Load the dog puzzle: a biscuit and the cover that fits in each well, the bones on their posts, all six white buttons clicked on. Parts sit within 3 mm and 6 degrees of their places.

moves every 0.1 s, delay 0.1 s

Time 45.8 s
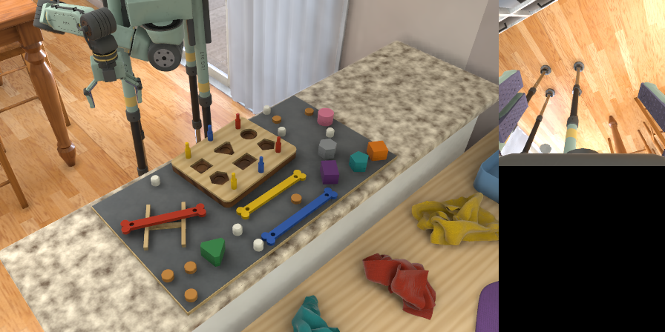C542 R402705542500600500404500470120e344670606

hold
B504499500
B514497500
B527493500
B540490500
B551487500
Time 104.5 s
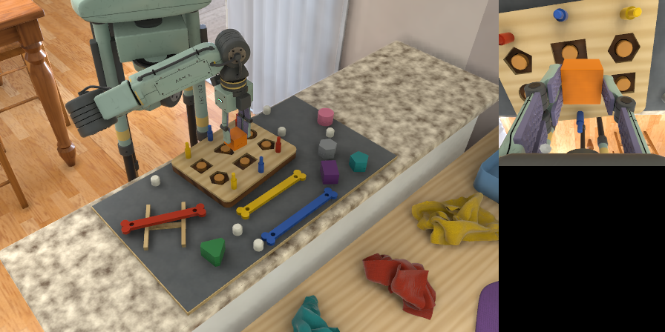C542 R487700502501600499425500434043e404670483

R451524493500492500500e442508530
R465526495500493500500e457507526
R484520498e480505513
R497512499e495504502
Re500502499
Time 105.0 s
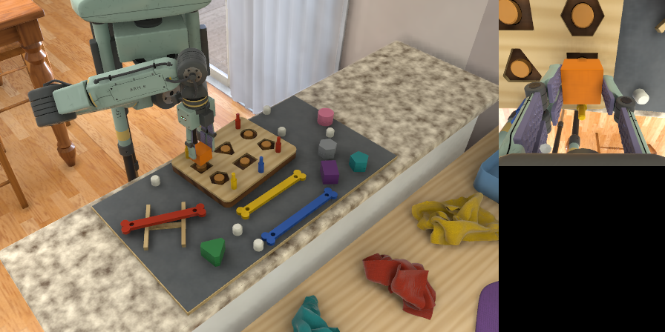C542 R466711499500600500433500426043e379674494

hold
hold
hold
R500505501
R499510501
R499511500
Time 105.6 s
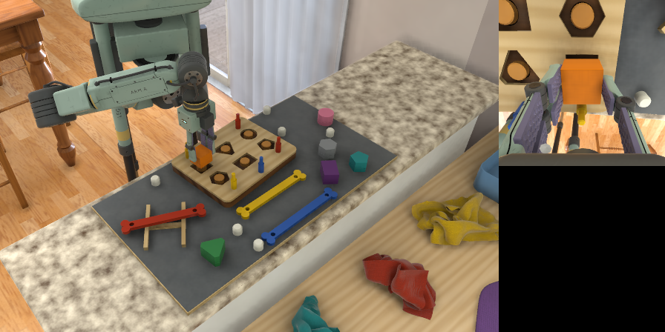C542 R466712499500600500433500426043e379674494

R500509500
R501508500
R500508500
R500505500
hold
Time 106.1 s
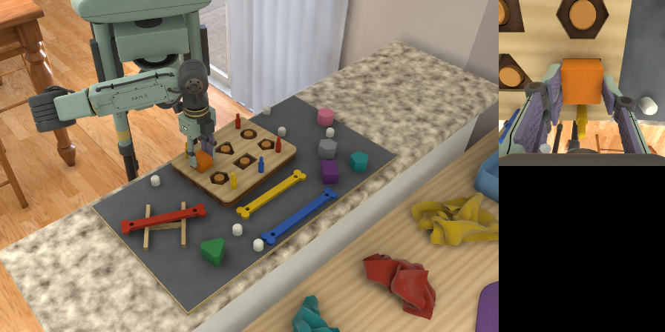C542 R466717499500600500433500426043e378677493

hold
R500500500500500500510
R500500500500500500507
hold
hold
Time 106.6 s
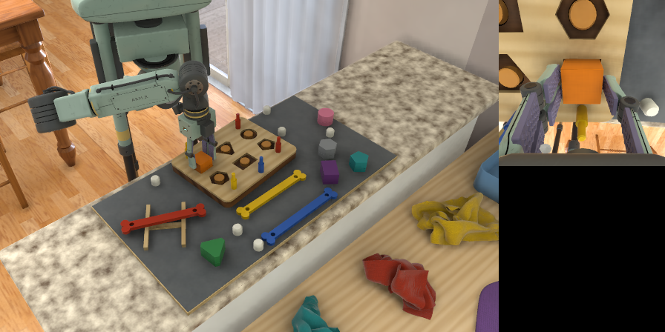C542 R466718499500600500433500426050e378677493

R500494500
R500484500
R510477500500497500500
R528474499500492500500e530479487
R543479498500488501500e544477481
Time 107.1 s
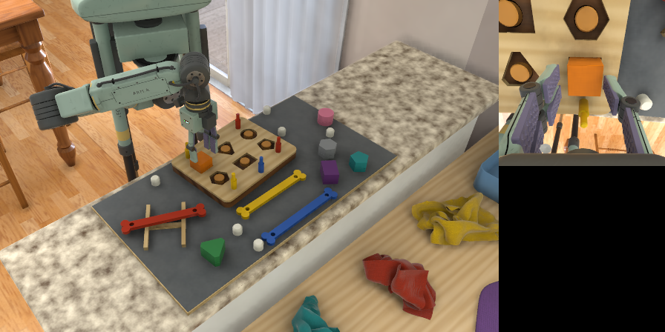C542 R471709499500600500437500422050e384672491

R550487498500487500500e551483479
R552493498500487500500e553489480
R555496498500487500500e555492482
R554498498500487499500e554496486
R555499497500486499500e554497489
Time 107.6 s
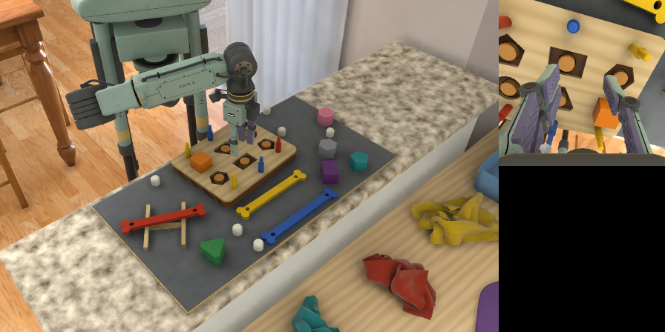C542 R496705498499600500455500411050e407666483

R554501497499486499500e553498493
R554502498499487499500e552501496
R555504498500487499500e553504498
R554505497500486499500e552505501
R554507497499486499500e551507503
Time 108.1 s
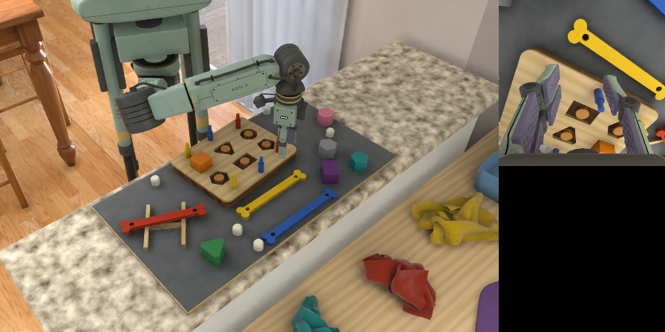C542 R528706497499600501482501402050e442666481

R553509498499487499500e550509506
R552514498499487499500e548511508
R548521497500487499500e542515508
R534525497500489499500e529515505
R516525498
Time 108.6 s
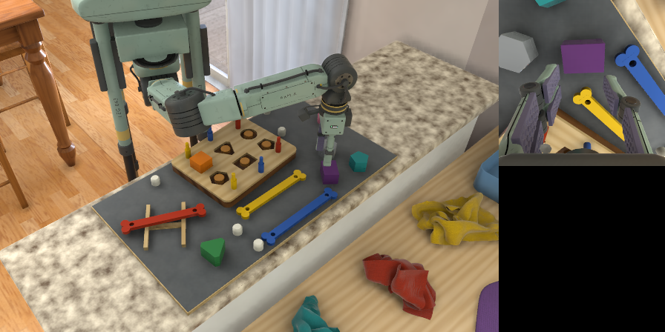C542 R553714497499600501505501400050e466672485

R503518499
hold
R500502500
hold
hold
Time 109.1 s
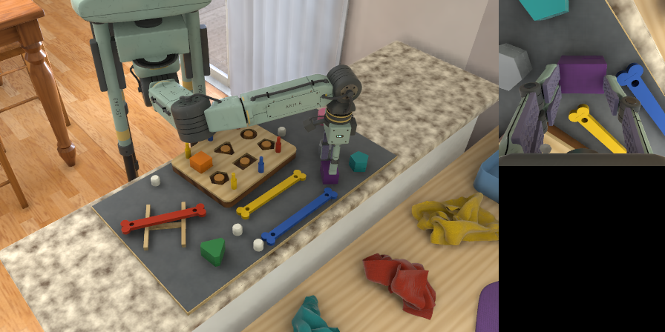C542 R554718497500600500506500400050e466675484

R499500500500500500520
hold
R500500500
hold
hold
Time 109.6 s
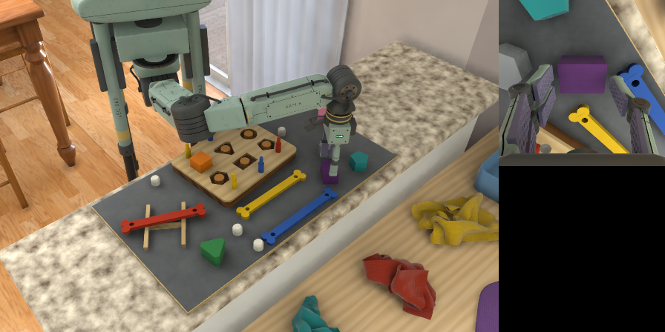C542 R554718497500600500506500400068e466675484

hold
R500504500
R501511499
R501514499500499500500
R500511500
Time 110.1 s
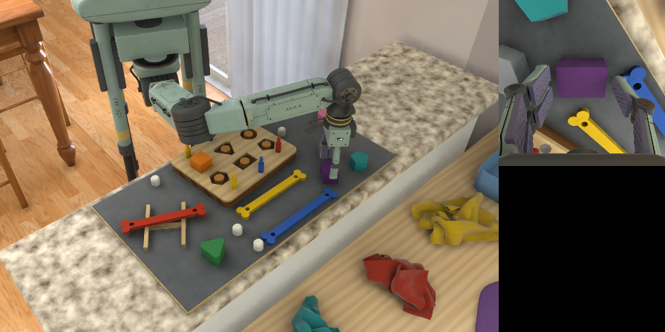C542 R554722497500600500506500400070e466677484

R499506501
R500502500
hold
R500500500
hold
R500500500500500500460
R500500500500500500460
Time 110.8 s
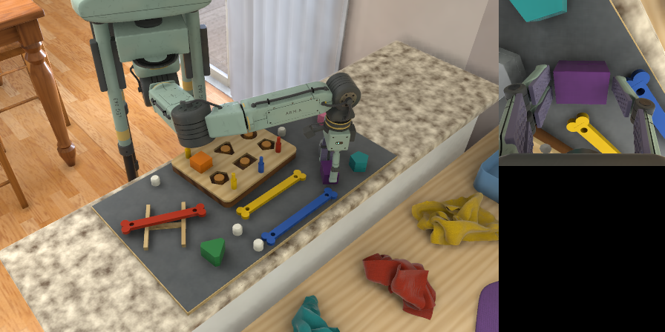C542 R554724497500600500507500400070e466678483

R500500500500500500460
R500500500500500500460
R500500500500500500460
R500500500500500500490
R500500500500500500490
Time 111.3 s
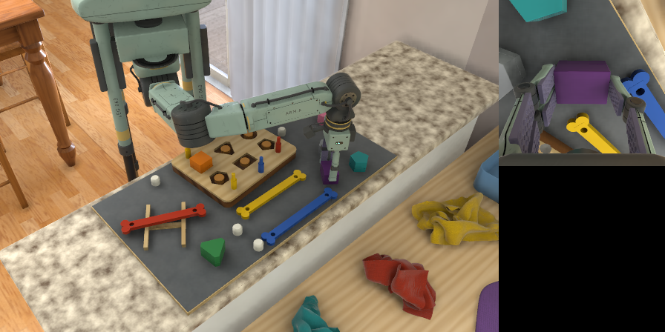C542 R554724497500600500507500400057e466678483

R500500500500500500490
R500495500
R500485500
R492474501500504500500e493484503
R478465503500511500500e481477501
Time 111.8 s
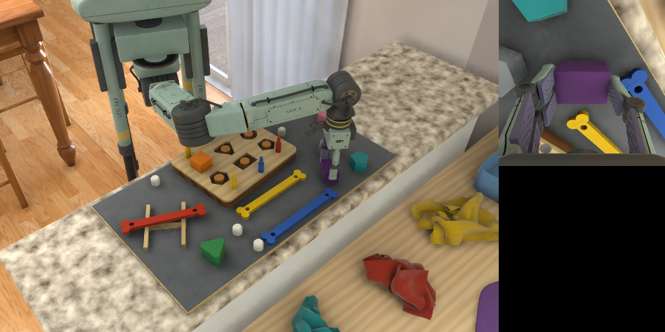C542 R554721497500600500507500400057e466677484

R465463505500516500500e469476498
R456467506500518500500e460479496
R451473507500519500500e455482496
R448478507501518501500e453484498
R447482507501518501500e451485501
